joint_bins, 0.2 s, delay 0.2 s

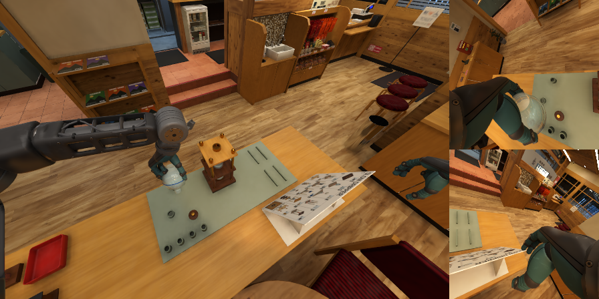R joints 78 84 -65 107 74 -70 31, 536 -458 411, -1 0 -100, 99 -11 0, 62, tips 15 8 125, 23 85 126, 6 85 126, -10 41 66. L joints 111 50 -110 109 101 -105 138, 441 247 342, -27 -30 -91, 0 -95 31, 74, tips 15 -3 125, 24 -91 126, 7 -92 125, -10 -42 56. Torso joints 497. Head 13 52. Camera 234 16 815, 61 13 -78, 22 -98 0

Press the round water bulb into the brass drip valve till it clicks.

128 128 128 128 128 128 128 164 128 128 128 128 128 128 128 128 128 128 128 128 129 115 133 119 105 140 105 156 128 128 128 128 128 128 128 128 128 128 128 128 128 128 128
